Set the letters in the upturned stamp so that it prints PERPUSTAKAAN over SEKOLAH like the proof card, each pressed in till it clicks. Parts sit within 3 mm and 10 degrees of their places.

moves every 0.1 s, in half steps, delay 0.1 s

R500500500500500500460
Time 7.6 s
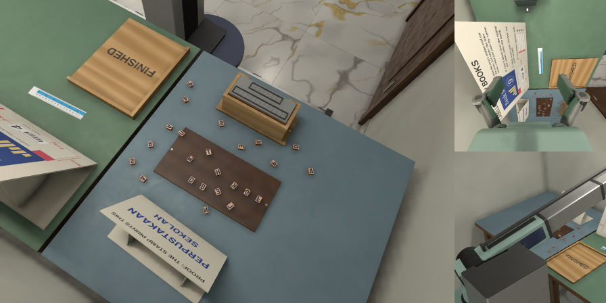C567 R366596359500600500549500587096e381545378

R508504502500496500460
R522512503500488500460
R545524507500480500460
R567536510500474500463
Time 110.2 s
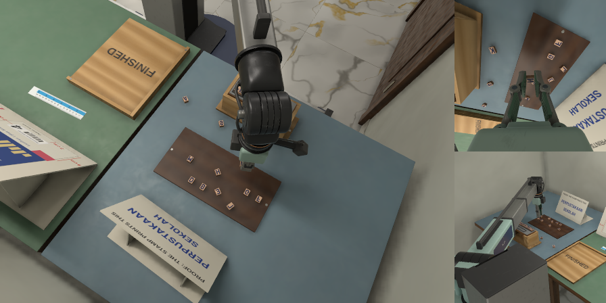C567 R530657316500600499485499401015e529598343

R586464604502528498500
R585466602500528498500
R577474592500528500500
R564482577500528500500
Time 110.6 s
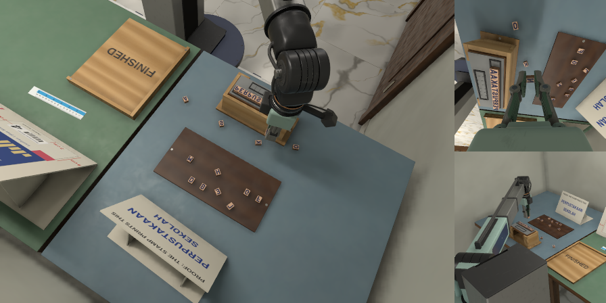C567 R545651333500600500469500405015e541593359

R546496555500528500500
R529504535500528500500
R517510518500522500500
R509510508500516500500
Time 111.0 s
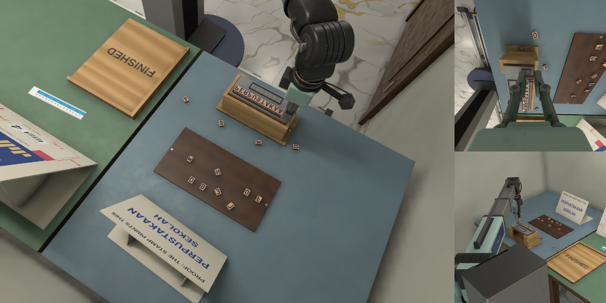C567 R553650342500600500454500411015e547593367

hold
hold
hold
hold
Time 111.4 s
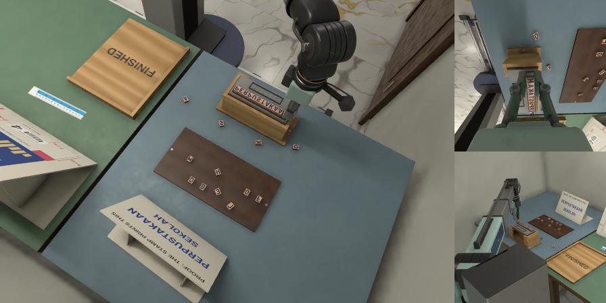C567 R553651342500600500450500413015e547594367

hold
R498506500
R498514502
R498518502
R498520502
R498522502
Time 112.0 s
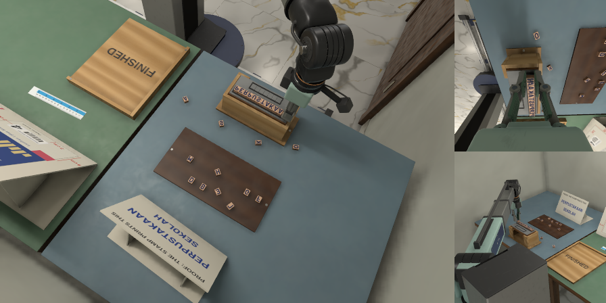C567 R553653343500600500450500413015e547596367

R498522500
R500518500
hold
R500508500
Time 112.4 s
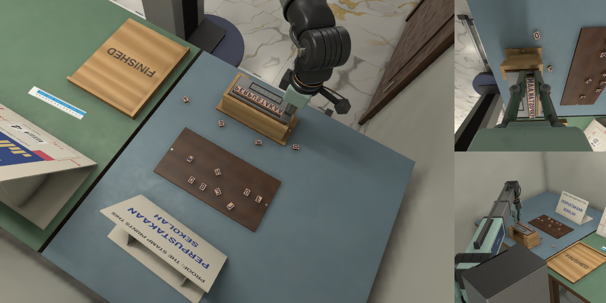C567 R553655343499600499450499413015e547597367

R500498500
hold
R500496500
hold
hold
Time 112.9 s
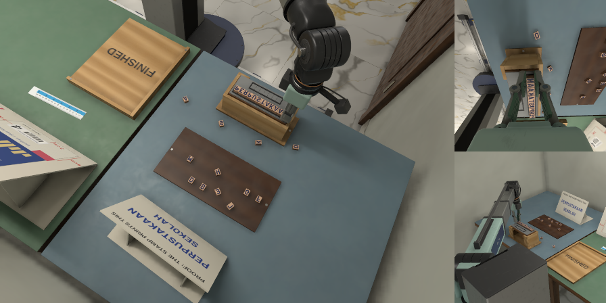C567 R553654343500600500450499413015e547597367

hold
R500498500502502500500
hold
hold
R500498500500500500500
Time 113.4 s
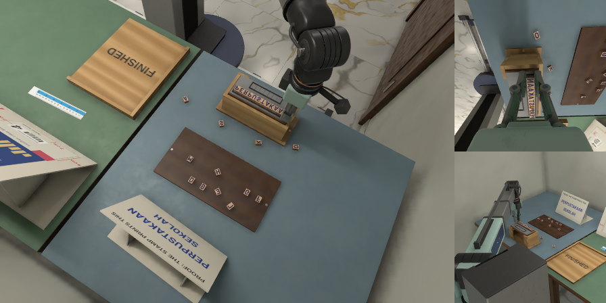C567 R553654343500600500450500414015e547597367

hold
hold
R500500500500500500510
R500502498500500500507
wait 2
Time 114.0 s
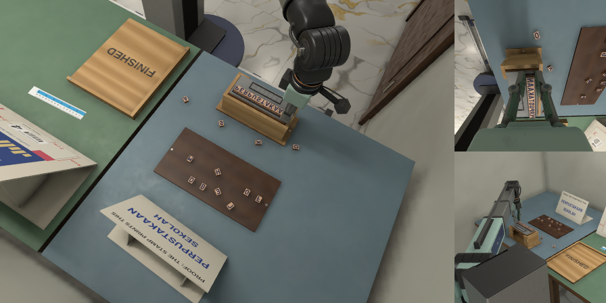C567 R553654343500600500450500414025e547597367

R500502500
hold
hold
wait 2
R500484502
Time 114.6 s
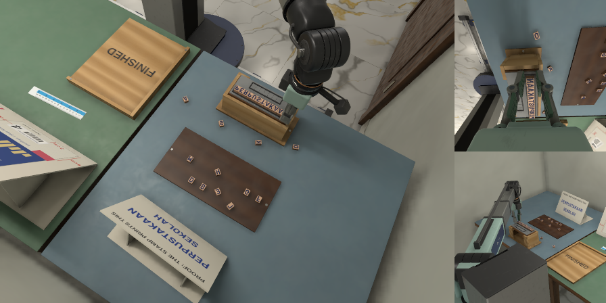C567 R553655343500600500450500414022e547597367

R494468501500498500500
R471452502500488500500
R442444504500476500500
R408450509500466500500
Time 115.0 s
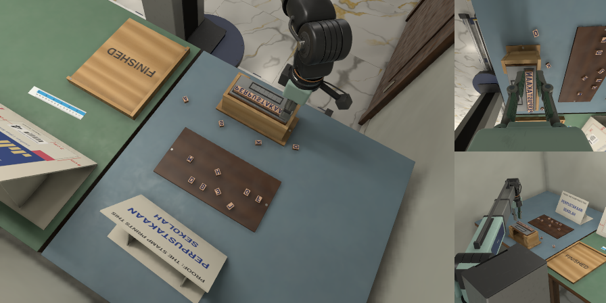C567 R549648343500600500454500411022e543591368

R383460510500462498500
R368486513503460495500
R368516513504460489500
R383554512505460485500
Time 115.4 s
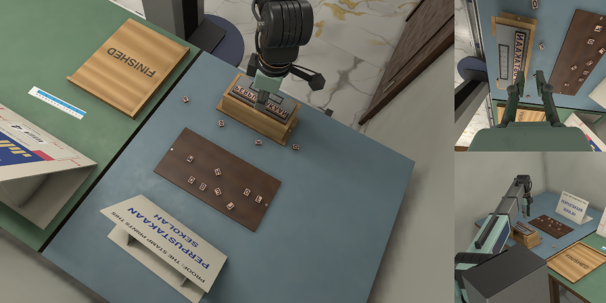C567 R528644345503600501476502403022e524588369

R402586510508460483500
R429610506506460489500
R452618504503460495500
R475606503500460498500
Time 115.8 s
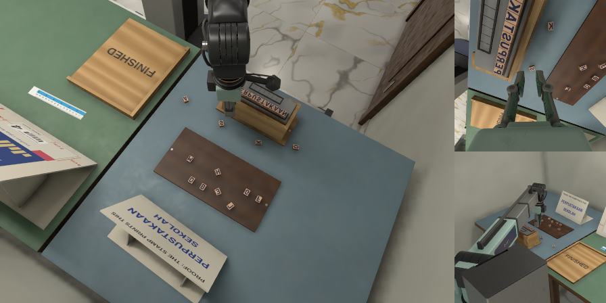C567 R515660347510599506499506400022e509602368

R485588501500462500500
R494558501500470500500
R498534500500480500500
R500514500
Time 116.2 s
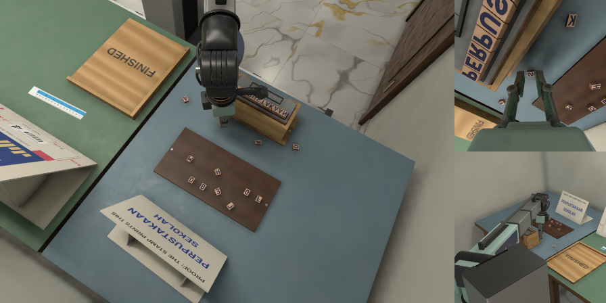C567 R513672347509599508518506402022e507613367

hold
hold
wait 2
R502512500500496500500
R504524503500494500500
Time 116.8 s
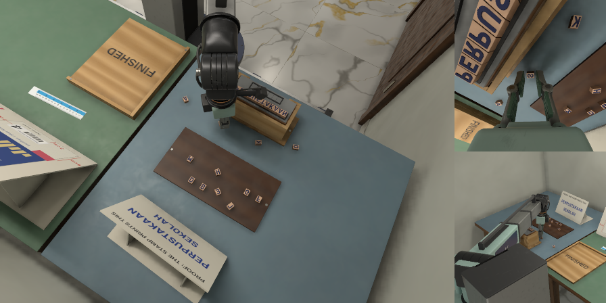C567 R513673347509599508519506402022e508614367

R505526503500494500500
R504518501
R502508500
hold
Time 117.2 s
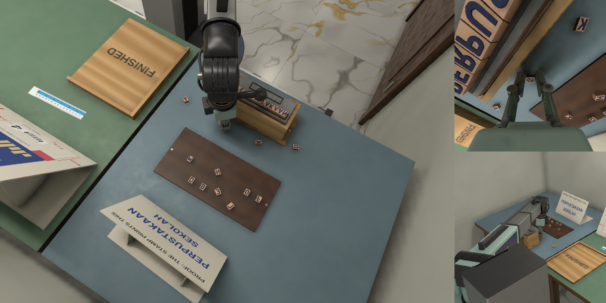C567 R514677347509599508522506403022e508617367

R500500500500500500478
hold
hold
hold
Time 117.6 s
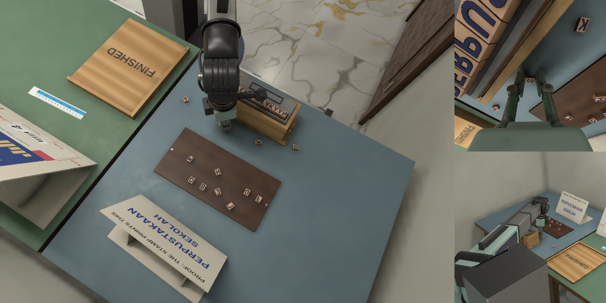C567 R514677347509599508522506403016e508617367

hold
hold
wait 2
R500484500
R500466500498500502500
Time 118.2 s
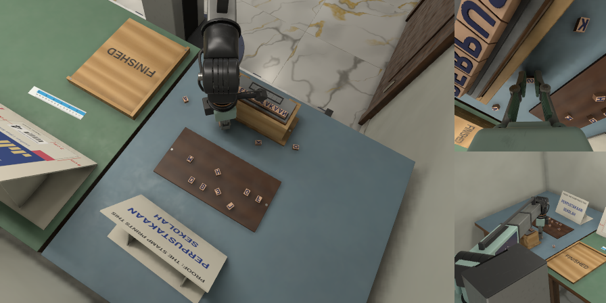C567 R514676347509599508522506403015e508616367

R500438500490500510500
R502416502484500517500
R505394505484504517500
R510382510492508511500
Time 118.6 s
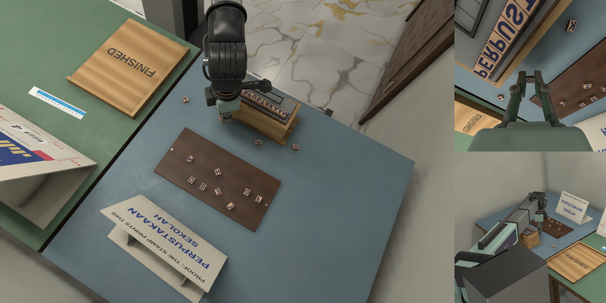C567 R514664347502600501521501402015e512605371

R517378516497522504500
R524380521500536500500
R535384530503552496500
R545392538506562491500
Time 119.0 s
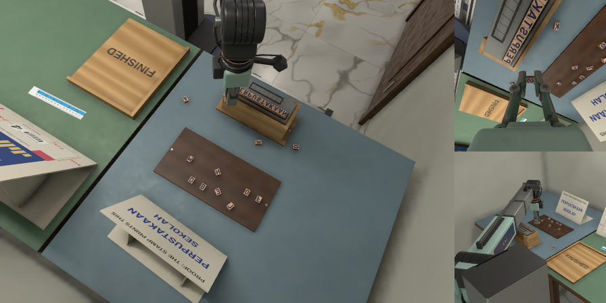C567 R518643350500600500504500400015e516587375

R561416552507566487500
R571448560505566487500
R569506560505562487500
R557556549503554486500
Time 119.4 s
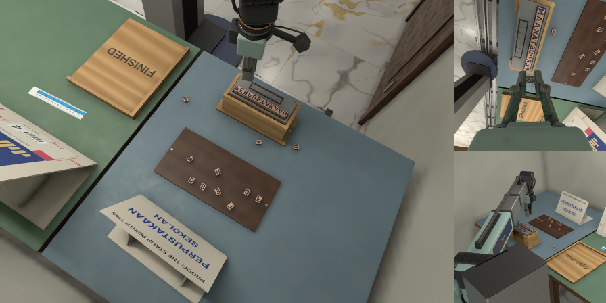C567 R528633359508600501467504406015e521579383

R539586531502538488500
R523586519502524492500
R511570508
R504552503
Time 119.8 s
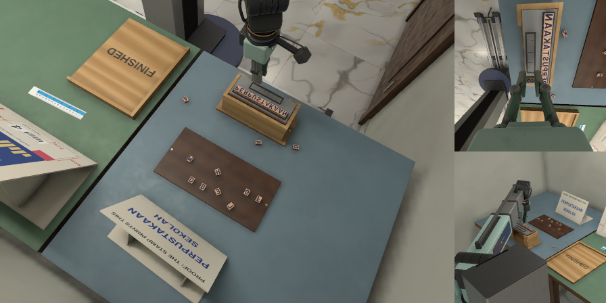C567 R533647364513599501451507413015e523591388

R502532500
R500518500
R500510500
hold
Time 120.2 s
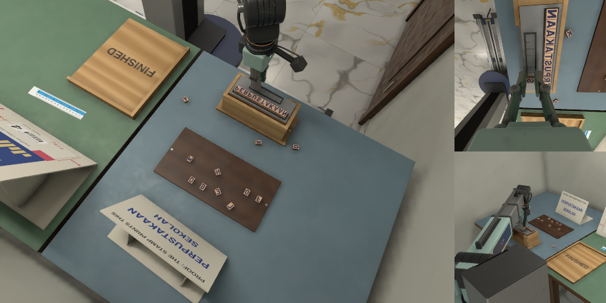C567 R534651364513599500451507413015e523594388

hold
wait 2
R500504500
R498510500
R498516500
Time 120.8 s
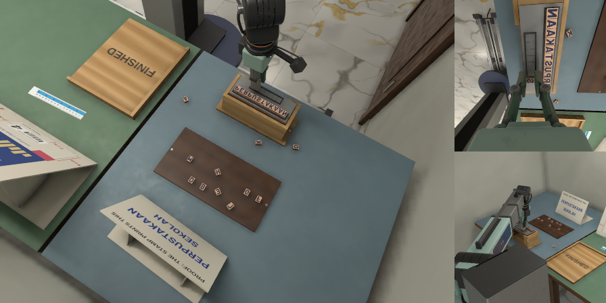C567 R534652364513599500451507413015e523595388

R498520500
R500522500
R500524500
R500518500
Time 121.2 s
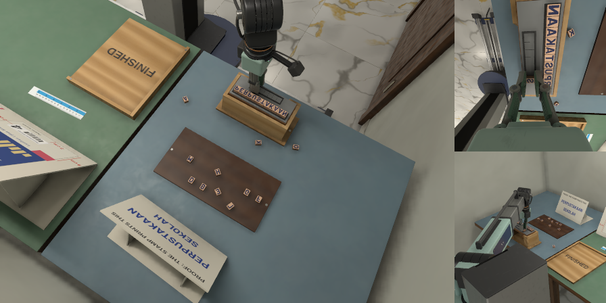C567 R533655363513599500451507413015e523598388

hold
R500508500
R500498500
R500496500
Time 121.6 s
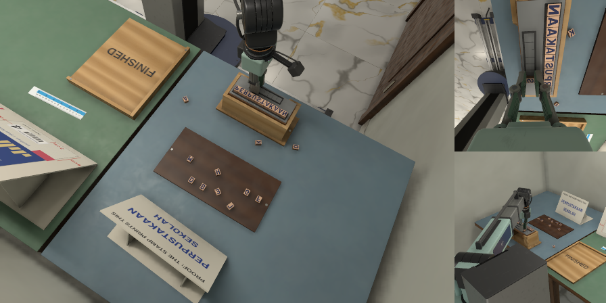C567 R533655364513599500451507413015e523598388

hold
hold
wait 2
R500500500500500500510
R500502500500500500507
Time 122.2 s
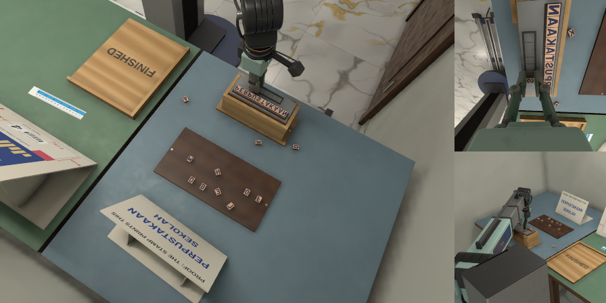C567 R533654363513599501451507413015e523597388

hold
hold
hold
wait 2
R500486500
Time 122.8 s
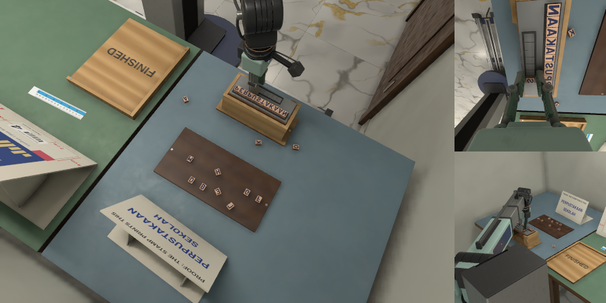C567 R533655363513599501451507413022e523598388

R497472493500498502500
R489468467498488508500
R475474433497474514500
R464494400496464518500
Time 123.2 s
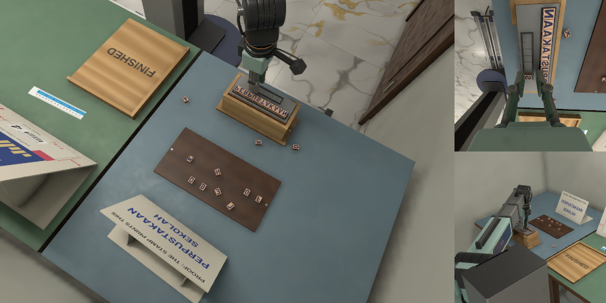C567 R532650359509600500456505410022e523594384

R456510380498458520500
R452524369497454516500
R453532365498454510500
R452538367499454504500
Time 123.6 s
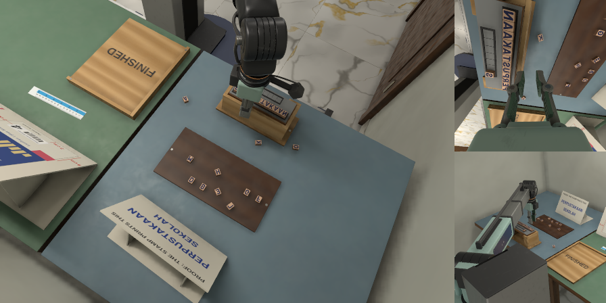C567 R524653338500600500479500402022e521596363

R454540368500454500500
R452544369500452500500
R454546370498452500500
R456550376498454500500
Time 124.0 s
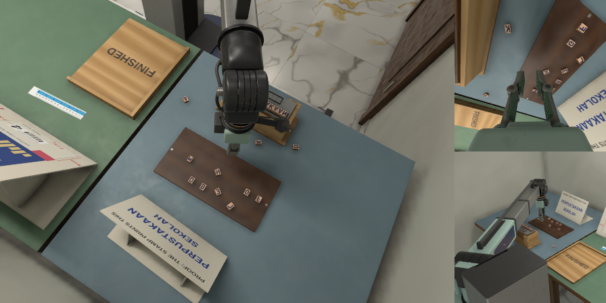C567 R516660317500600501507501400022e515602341

R459550385498454500500
R467548405500454500500
R474546429500456500500
R484534458500466500500
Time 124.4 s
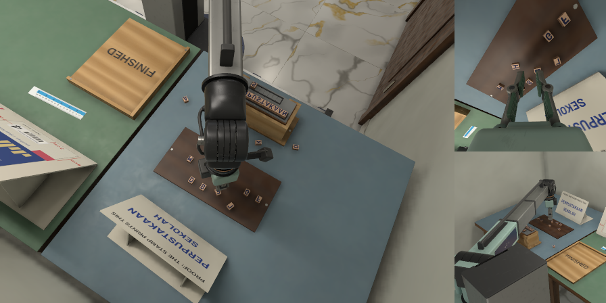C567 R510668300500600501533500406022e509610324

R494522482498478500500
R499510496
hold
hold
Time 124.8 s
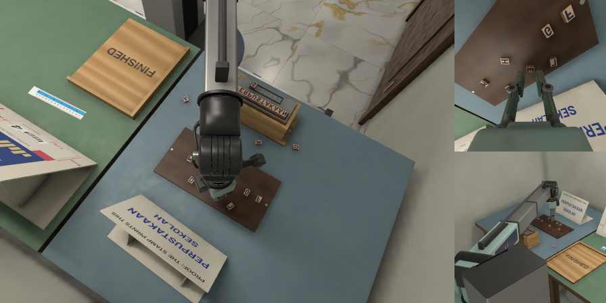C567 R509671297500600500542500409022e508612322

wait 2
R500514498500498500500
R500524498
R500526498
R500520498
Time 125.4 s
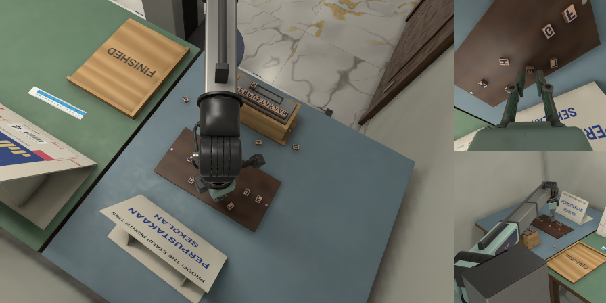C567 R509674297500600500543500410022e508615322

hold
R500504500
hold
R500500500500500500478
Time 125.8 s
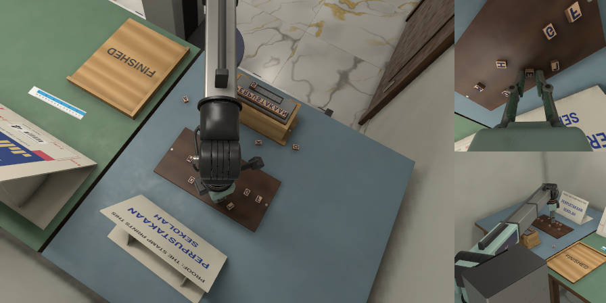C567 R509676297500600500543500410022e508616322

R500500500
hold
hold
hold
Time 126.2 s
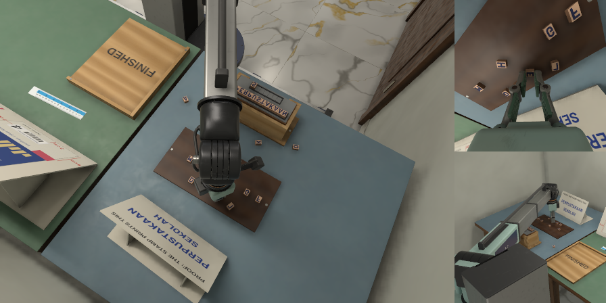C567 R509675297500600500543500410015e508616322

hold
R500484500500496500500
R503468507500490500500
R511450527500476500500
R520440549500462500500
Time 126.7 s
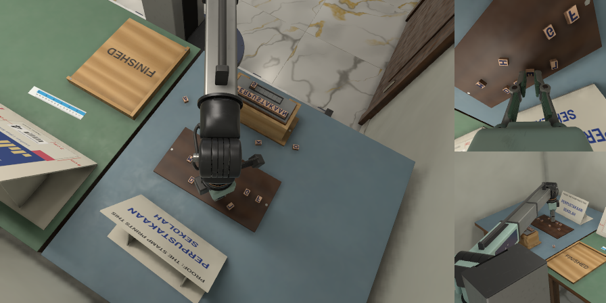C567 R510671298500600500547500412015e509612323

R530440572500442500500
R535442585500426500500
R539450594500416500500
R541456596500412500500
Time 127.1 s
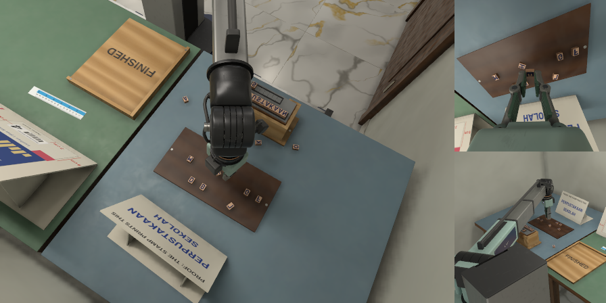C567 R515662311500600500577499436015e514603336

R543458599500410500500
R540462600502410500500
R540464600502410500500
R542468601502410500500
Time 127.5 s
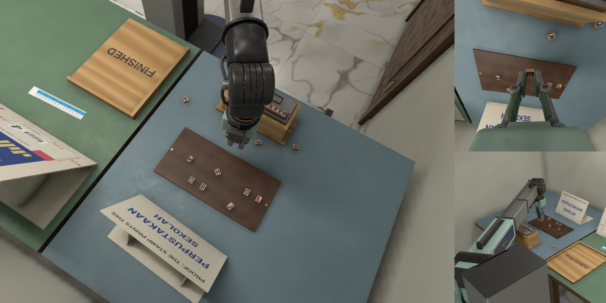C567 R522655328500600500599500483015e520597353

R544470601500410500500
R544472603500410500500
R544476603500410500500
R542480603500410500500
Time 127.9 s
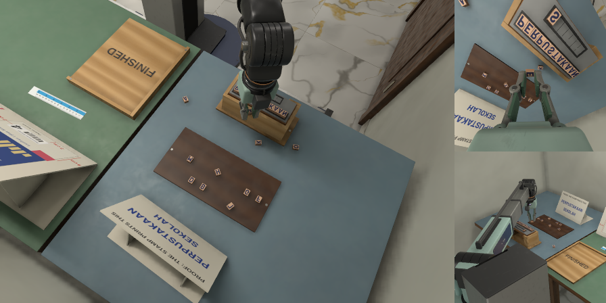C567 R530650345500600500594500534015e526593370

R539488596500410500500
R535496585500412500500
R526508561500422500500
R516516538502436500500
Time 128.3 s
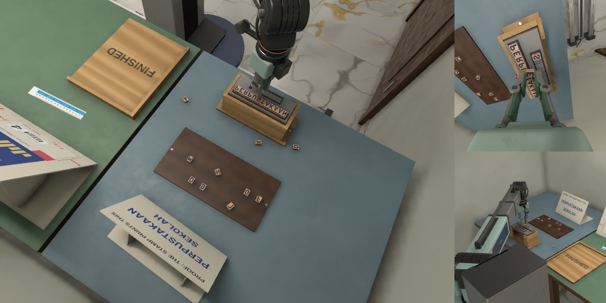C567 R536649359500600499566500576015e531592384

R508518518502458500500
R503514507500476500500
R500508502500488500500
hold
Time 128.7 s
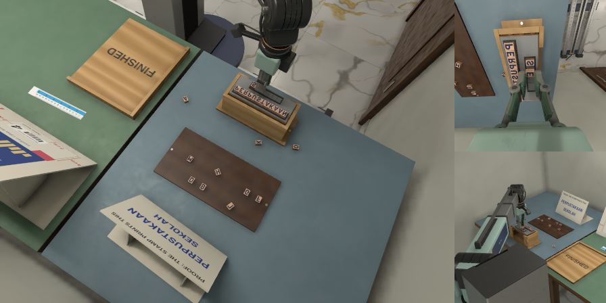C567 R537651362500600500550500587015e532594386

R500502500
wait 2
R500506502
R500512502
R497518504
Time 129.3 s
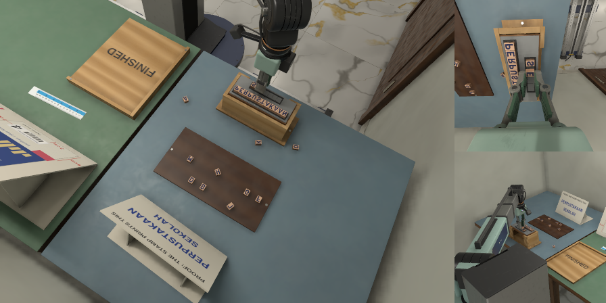C567 R537652362500600500549500587015e532595386

R498520502
R498522502
R498522500
R500518500
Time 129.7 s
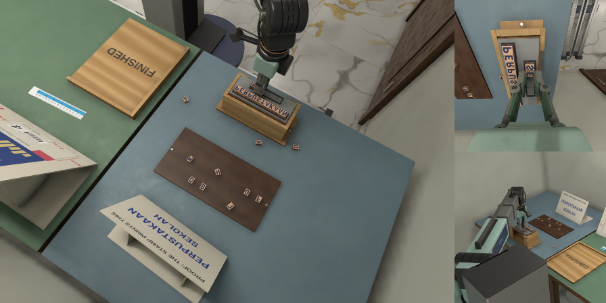C567 R536655362500600500549500587015e532597387

hold
R500508500
R500500500
R500498500
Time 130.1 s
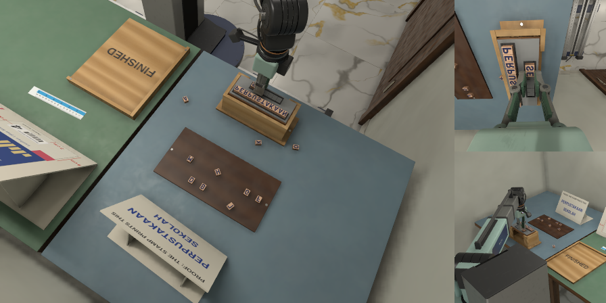C567 R536655362500600500549500587015e532597387

hold
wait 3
R500498500
R500498500500500500510
R500500500500500500507
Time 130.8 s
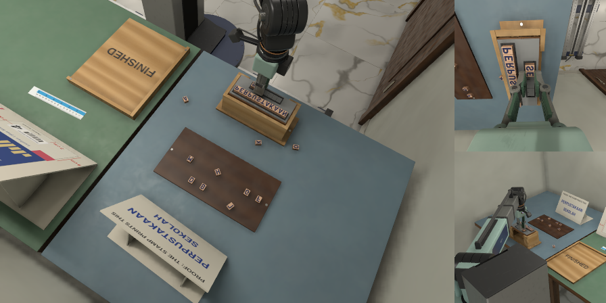C567 R536655362500600500549500587015e532597387

hold
R500502500
hold
hold
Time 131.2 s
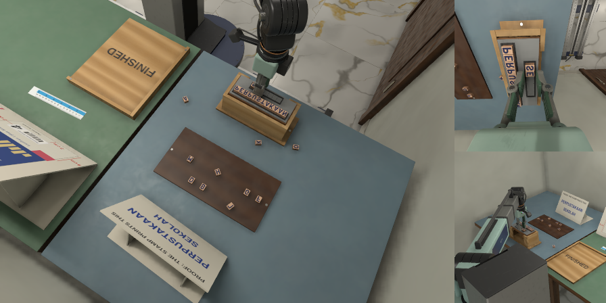C567 R536655362500600500549500587022e532597387

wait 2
R500486500
R500466500500502500500
R499438496500514500500
R500414490500530500500
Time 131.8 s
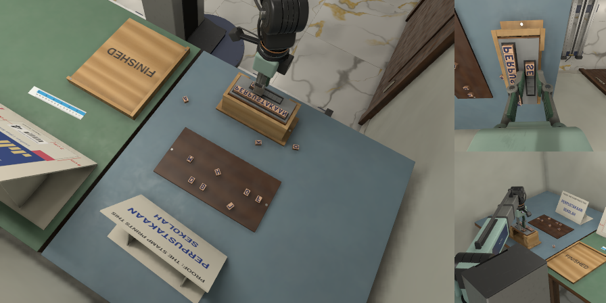C567 R536652362500600500550500587022e532593387

R499396473500550500500
R500390451500566500500
R500424420506576499500
R501472396511582496500
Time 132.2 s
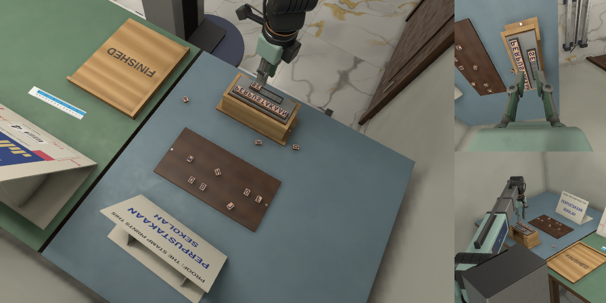C567 R536635357500600500572500569022e532579379

R502534394516584493500
R501582406516582491500
R500614431516572491500
R500630449514560491500
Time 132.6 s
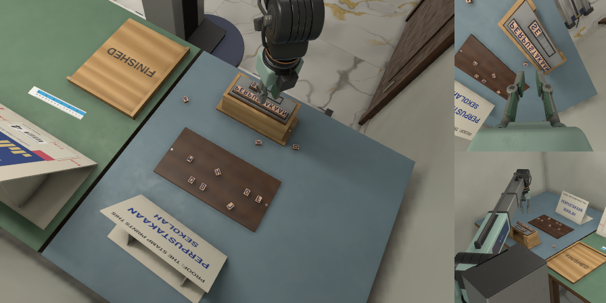C567 R536641340505600507596493528022e529587359

R501632465508542493500
R501626478503524495500
R500602490500512498500
R499576496
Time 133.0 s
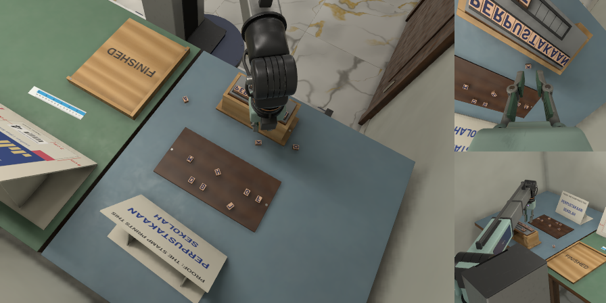C567 R536662335511599511599488504022e527606353

R500546498
R500524498
R500512500
hold
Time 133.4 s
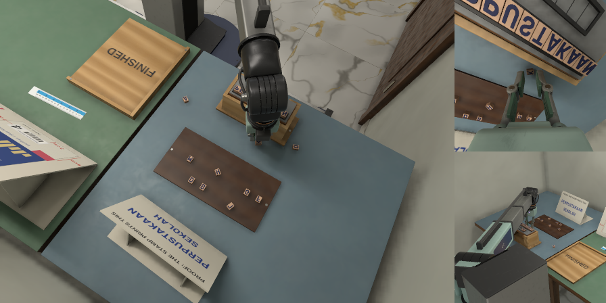C567 R536670334512599510599488503022e527612353

hold
hold
hold
R502510502500498500500
R501522504
